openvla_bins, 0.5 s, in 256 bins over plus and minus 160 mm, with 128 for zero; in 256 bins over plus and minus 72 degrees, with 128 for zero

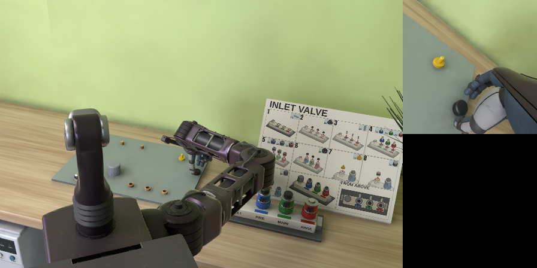R -15 107 1474, -5 86 51, 46 -44 78, 37, tips 13 14 104, 20 64 106, 6 65 105, -8 34 56, -18 33 50. Base. Camera 877, 5 -86 -51

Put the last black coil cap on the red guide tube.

128 134 132 128 128 128 118 128 128 128 128 128 128 128 128 128 128 128 128 128 128 128 128 128 128
